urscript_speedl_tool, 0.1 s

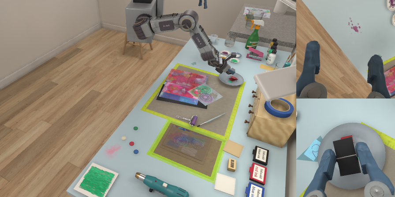R 496 744 1110, 75 59 29, 36 0 -93, 30. L 396 538 1641, 12 99 -7, 26 -9 -96, 72. Base. Camera 832, 0 66 75, 100 0 0

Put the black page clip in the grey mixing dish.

speedl(in_tool([0.000, 0.000, 0.000, 0.00, 0.00, 0.00]), a=5) # right
rq_move(255) # right
speedl(in_tool([0.000, 0.000, 0.000, 0.00, 0.00, 0.00]), a=5) # left
rq_move(0) # left
set_base([0.000, 0.000, 0.00])
